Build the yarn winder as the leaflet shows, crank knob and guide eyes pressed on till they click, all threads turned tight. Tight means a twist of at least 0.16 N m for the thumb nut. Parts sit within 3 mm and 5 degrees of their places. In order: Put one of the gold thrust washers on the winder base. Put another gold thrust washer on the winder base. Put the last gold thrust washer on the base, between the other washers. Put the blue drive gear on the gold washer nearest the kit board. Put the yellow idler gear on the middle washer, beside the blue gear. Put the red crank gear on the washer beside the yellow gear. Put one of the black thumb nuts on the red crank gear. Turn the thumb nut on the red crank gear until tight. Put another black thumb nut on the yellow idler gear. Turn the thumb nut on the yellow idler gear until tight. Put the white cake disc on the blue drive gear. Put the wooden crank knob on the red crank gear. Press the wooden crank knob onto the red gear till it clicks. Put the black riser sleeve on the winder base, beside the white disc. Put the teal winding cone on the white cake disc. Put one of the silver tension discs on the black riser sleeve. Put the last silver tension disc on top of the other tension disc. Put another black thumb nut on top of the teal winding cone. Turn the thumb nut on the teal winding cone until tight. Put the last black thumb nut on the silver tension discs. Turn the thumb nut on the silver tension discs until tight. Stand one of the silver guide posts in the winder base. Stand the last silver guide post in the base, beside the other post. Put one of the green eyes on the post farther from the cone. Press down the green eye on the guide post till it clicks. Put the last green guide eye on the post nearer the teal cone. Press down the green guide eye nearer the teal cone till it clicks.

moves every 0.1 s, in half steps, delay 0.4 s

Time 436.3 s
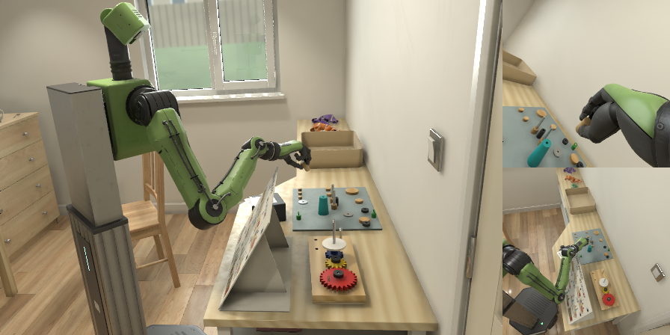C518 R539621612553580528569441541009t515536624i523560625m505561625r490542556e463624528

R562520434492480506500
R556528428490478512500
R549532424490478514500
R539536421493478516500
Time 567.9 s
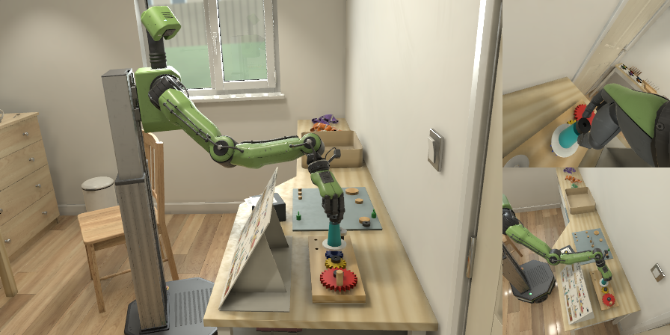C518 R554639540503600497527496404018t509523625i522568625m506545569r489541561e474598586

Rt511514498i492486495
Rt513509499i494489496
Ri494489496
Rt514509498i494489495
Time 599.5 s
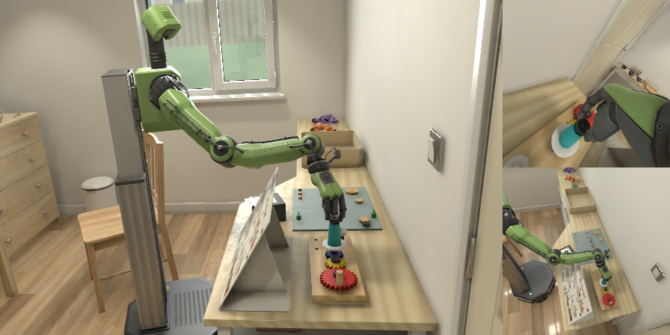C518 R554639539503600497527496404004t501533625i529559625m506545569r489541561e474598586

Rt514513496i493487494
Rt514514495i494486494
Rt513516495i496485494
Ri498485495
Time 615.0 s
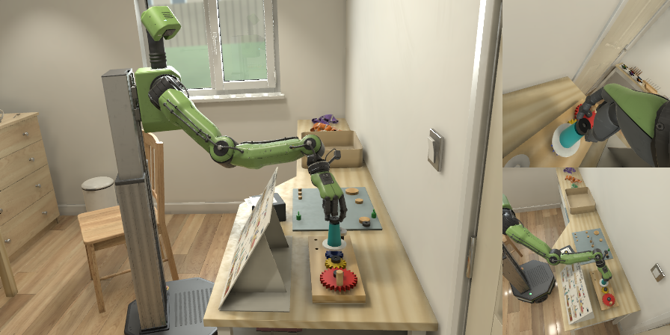C518 R554640540503600497527496404003t501534625i530558625m507545569r490541561e474598586

Rt514512496i493488494
Rt514513495i493487494
Rt514514496i494486495
Rt514515496
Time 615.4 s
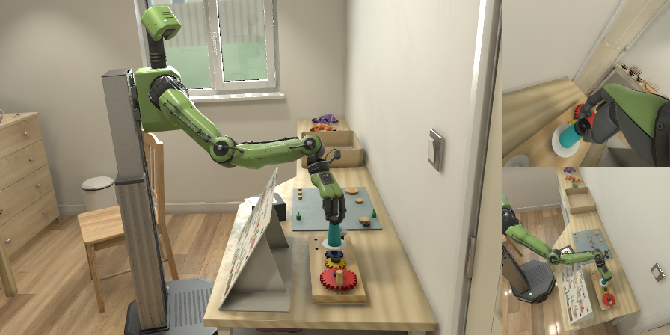C518 R554640539503600497527496404006t503531625i527560625m507545569r490541562e474598586

Rt510499500i497502500
Rt509496500i498504500
Rt507495500i499505500r500500501
R498498501t500496500i501503500
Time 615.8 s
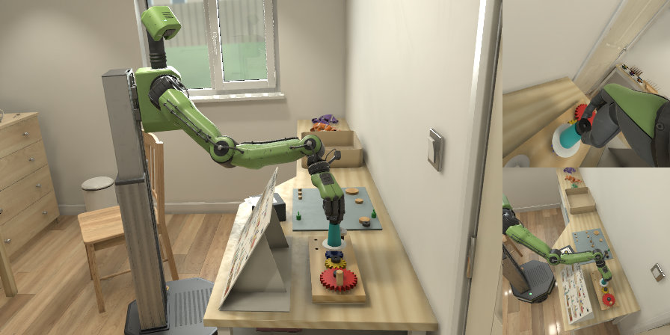C518 R554640539503600497528496404010t507528624i518562625m507545570r490541562e474598586

Rt491499500i507501500
Rt485504500i514496500
Rt484508500i515493500
Rt490509500i509491499
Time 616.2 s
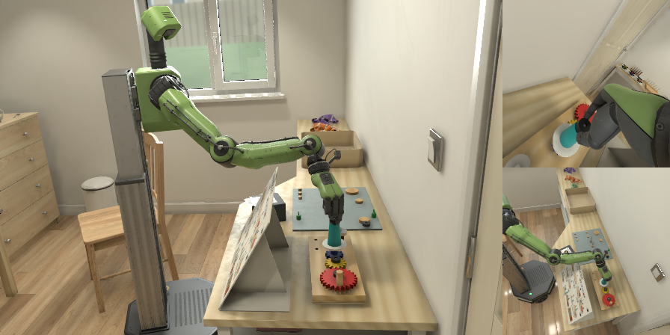C518 R554640540503600497528496404017t516524624i515567625m507545570r490541562e474598586

Rt501511500i500490498
Rt509514499i493486496
Rt512514498i492486495
Rt512508499i493489496
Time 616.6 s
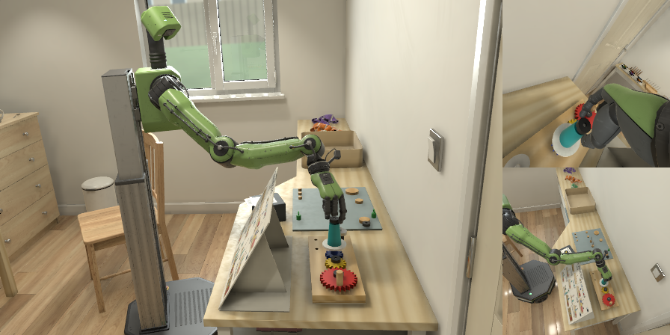C518 R554640540503600497527496404014t502526624i529565625m507545570r490541563e474598586

Rt513508499i493490496
hold
Rt514509498i493490496
Rt516510497i493490495
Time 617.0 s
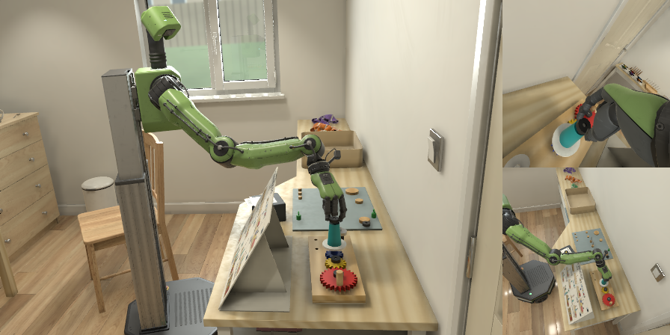C518 R554640540503600497527496404001t501535624i530557624m507545570r490541563e474598586

Rt517510497i493489495
Rt518511497i494488495
Rt518512497i495488495
hold
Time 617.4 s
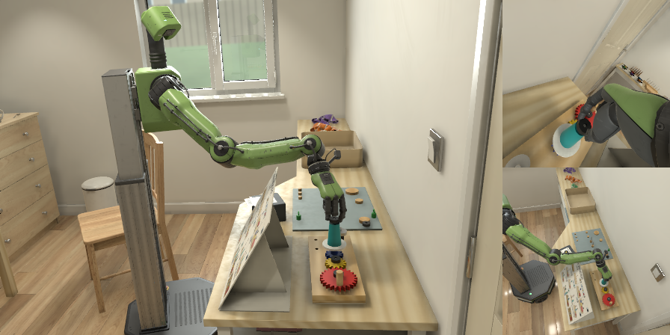C518 R554640540503600497528496404003t501533624i526559625m507545570r490541563e474598586

Rt513496501i496504500
Rt513493501i498507500
Rt511494501
Rt498498500i505502500
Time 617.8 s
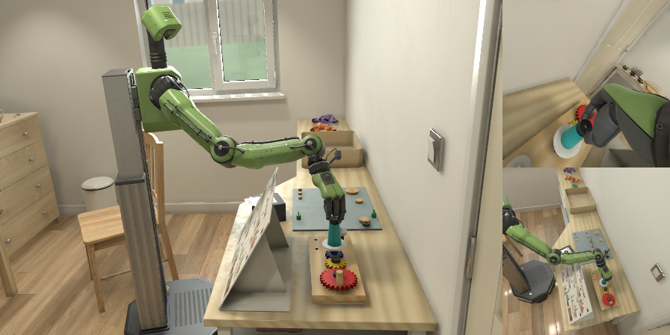C518 R555640540503600497528496404008t502530623i519561625m507545570r490541563e474598586

Rt489502500i511498500
Rt485507500i514494500
Rt489509500i511492500
Rt497510500i503491499
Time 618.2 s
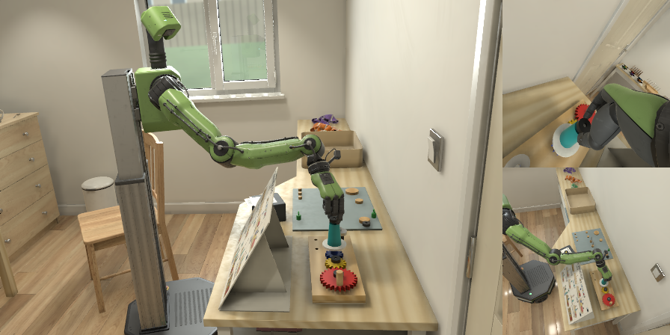C518 R554640540503600497528496404018t513524624i516568625m507545570r490541563e474598586

Rt507512499i495488497
Rt512514499i492485496
Rt513508500i493488497
hold
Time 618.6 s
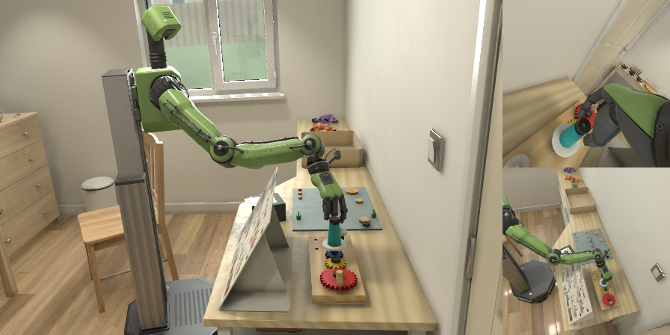C518 R554640540503600497527496404011t499528624i531563625m507545570r490541563e474598586

Rt512508499i493489496
Rt512509498i493489495
Rt513509498
Rt514510497i494489494
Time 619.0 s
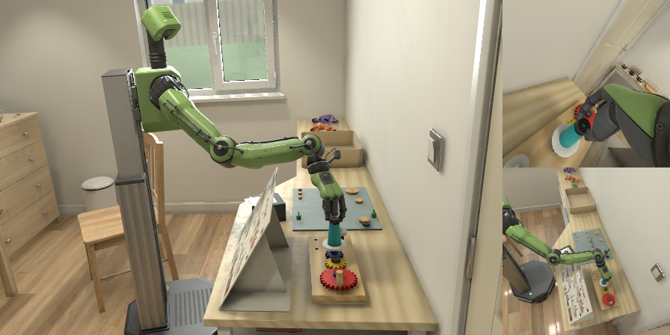C518 R554640540503600497527496404003t502534625i529558625m507545570r490541563e474598586

Ri494489495
Rt515510498i494489495
hold
Rt512511497i497489495
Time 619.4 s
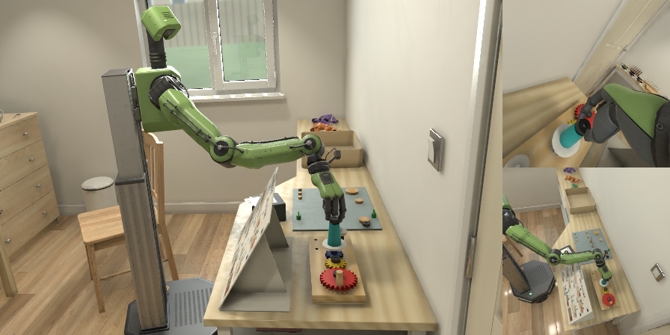C518 R554640540503600497528496404004t501533624i527559625m507545570r490541563e474598586

Rt509503500i498496498
Rt507494501i500505500
Rt506492502i500507501
Rt506493501i499506500
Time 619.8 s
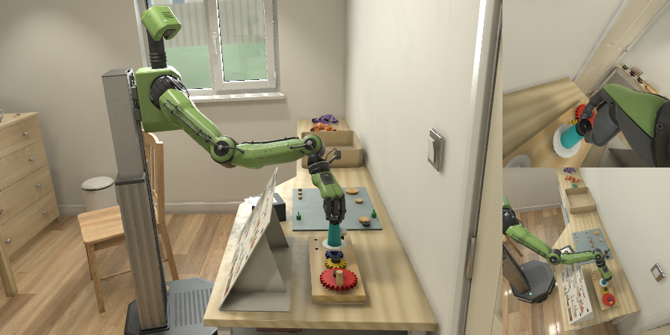C518 R555640540503600497528496404006t501532623i522561625m507545570r490541563e474598586

Rt505496501i496503500
Rt507497500i495502500
Rt506499500i494501500
Rt499501500i500501500m500500501
Rt501501500i498501500m500499504r500499503
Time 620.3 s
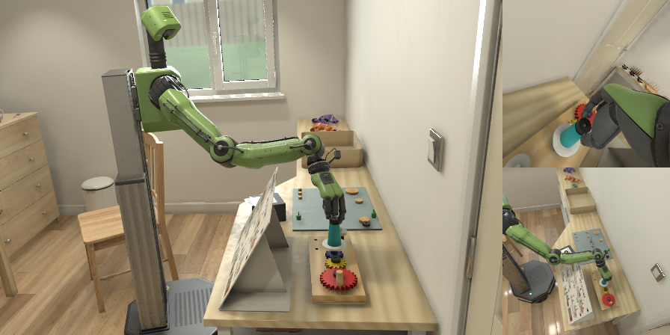C518 R554640540503600497528496404016t507525624i522567625m507545570r490541563e474598586

Rt502501500m499499504
Rt503498500i498503500r500499503
Ri499502500
R500498500m500500501
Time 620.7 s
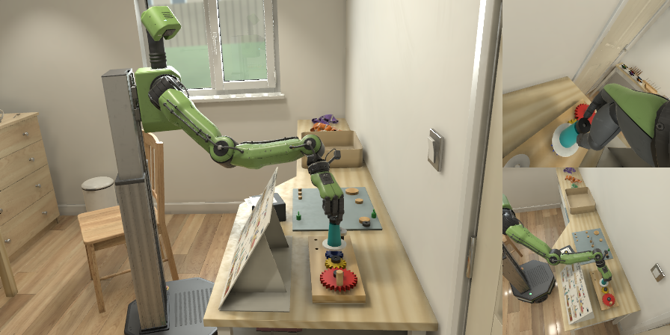C518 R554640540503600497527496404019t513523624i516569625m507545570r490541563e474598586

R501482502500502500500
R503466505
R515456521500494500500
R529458541503484501500
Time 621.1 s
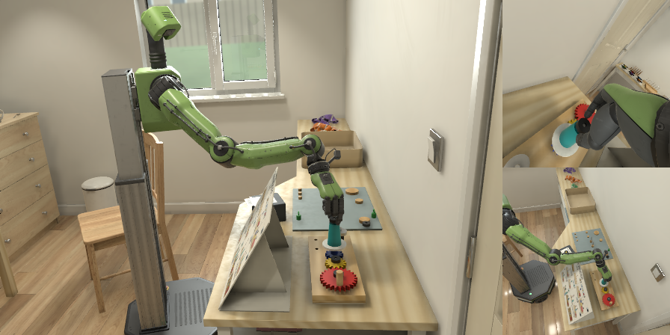C518 R554640540503600497527496404021t515522624i515572625m506544574r490540566e474598586

R547464563504474502500
R559468574504466502500
R564476583504462502500
R566478586503460501500
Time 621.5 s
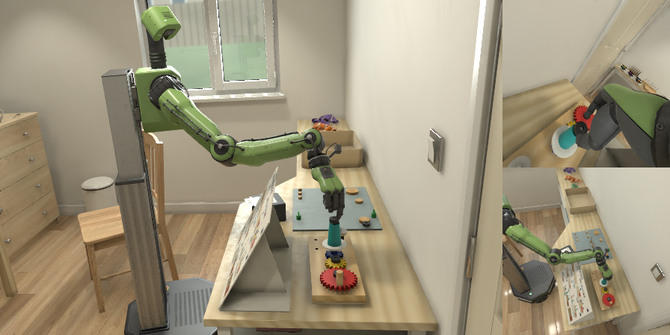C518 R555634541503600497528497404021t515521624i515572625m506544574r490540566e475597586

R565480589503460501500
R564480590503460501500
R561482589501460502500
R559482590500460500500
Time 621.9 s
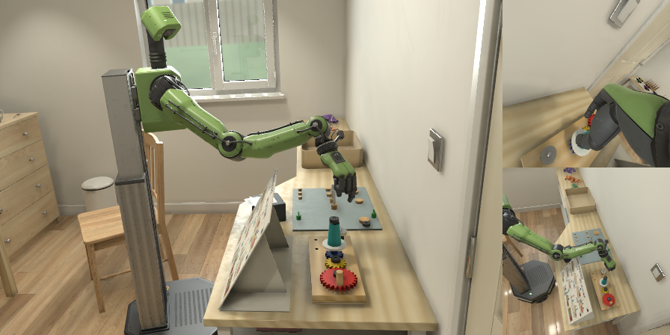C518 R566628555502600501548500412021t515521624i515572625m506544574r490540566e481595592

R555482591500462500500
R548482588499466498500
R542482577497470499500
R536486567497474499500
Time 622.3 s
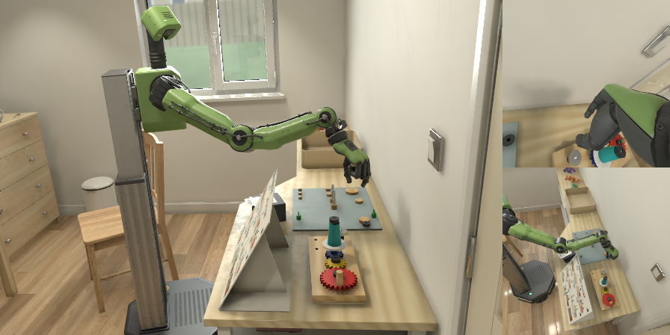C518 R578624573500600502571501430021t515521624i515572625m506544574r490540566e489591602

R529488555497478499500
R521492543497484499500
R513494525500490500500
hold
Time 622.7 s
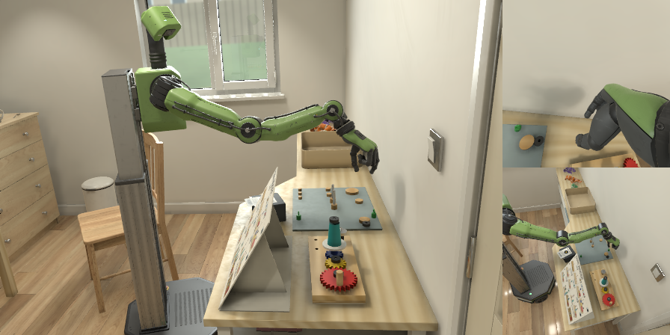C518 R588620591500600501586501449021t515521624i515572625m506544574r490540566e495586612

R501498502
hold
hold
R500504500
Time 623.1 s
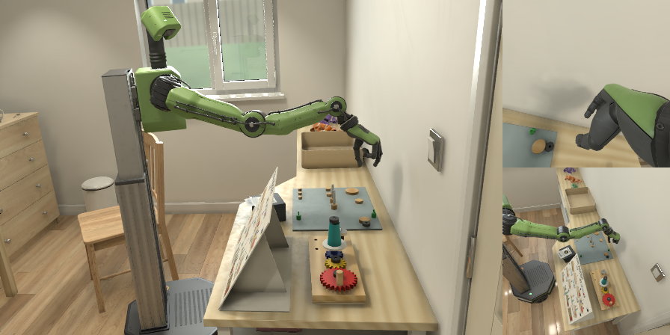C518 R593619600500600500592500461021t515521624i515572625m506544574r490540566e498582617

R500514500e500518500
R498528501e500532500
R498538501500500500500e500542500
R500544500e498544501
R500556500e498550501
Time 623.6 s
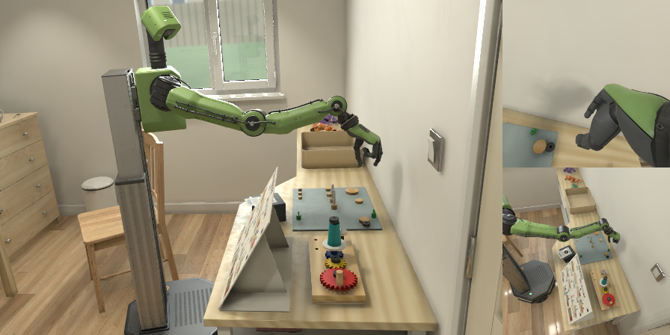C518 R593619600500600500592500461021t515521624i515572625m506544574r490540566e498582617

R500558500e498550501
R500550500e500546500
R500544500e500544500
R500542500e500544500
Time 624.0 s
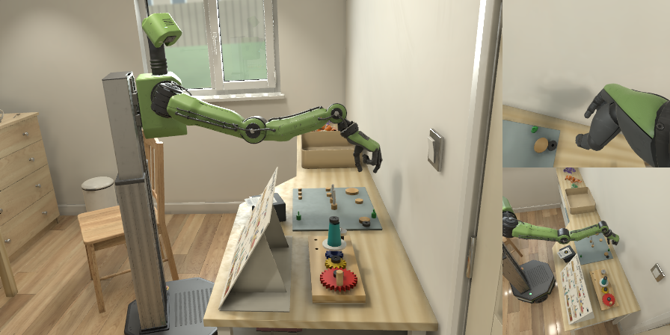C518 R593627600500600500592500460021t515521624i515572625m506544574r490540566e498592617

R500544500e500546500
R500546500e500548500
R500550500e500550500
R500548500e500550500
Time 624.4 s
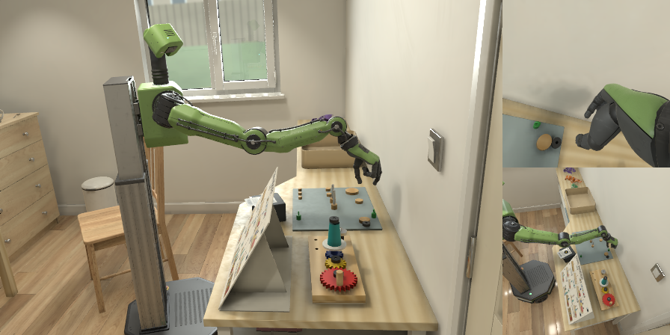C518 R593637600500600500592500460021t515521624i515572625m506544574r490540566e498599617

R498548501e500548500
R498542501e500544500
R500540500e500542500
R500542500e500544500
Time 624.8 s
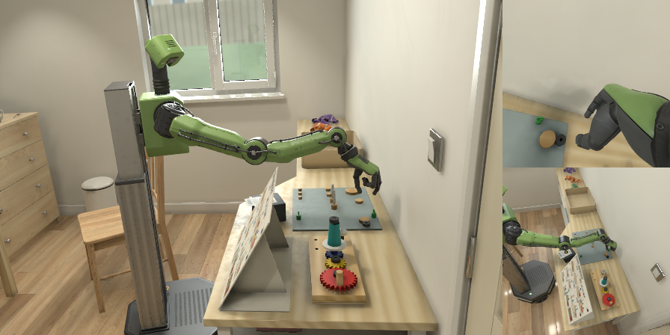C518 R593646600500600500592500460021t515521624i515572625m506544574r490540566e498609617

R500546500e500546500
R500546500e500546500
R500542500e500546500
R500536500e500544500
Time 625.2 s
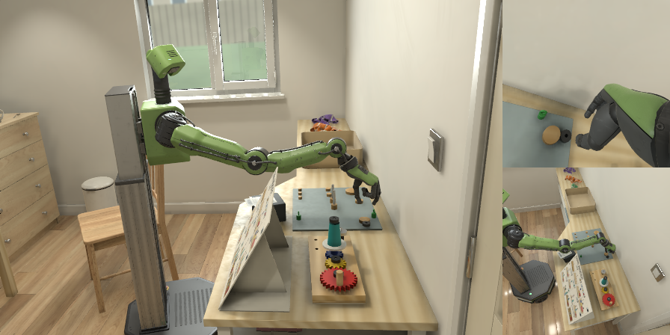C518 R593657600500600500592500460021t515521624i515572625m506544574r490540566e498621617

R500524500e500534500
R500512500
hold
hold
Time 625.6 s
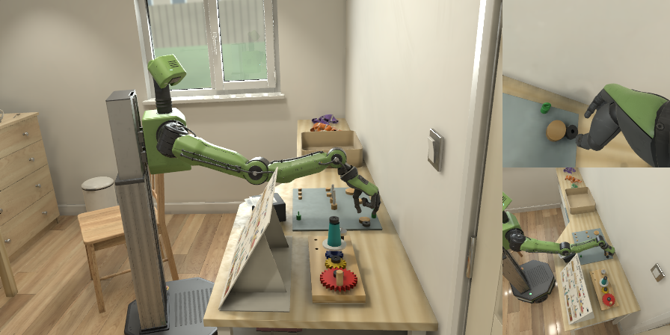C518 R593665600500600500592500460021t515521624i515572625m506544574r490540566e498628617

hold
hold
R501498502t500499500i500501500
R501484506t500498500i500503500
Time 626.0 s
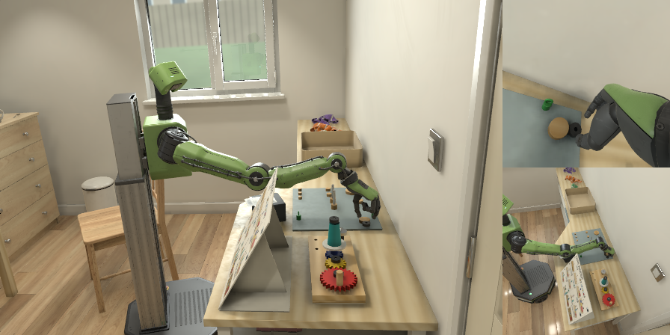C518 R593668600500600500592500460021t515521624i515572625m506544574r490540566e498632617

R502474508501500497500
R501492502
R498522497500502500500
R495536491
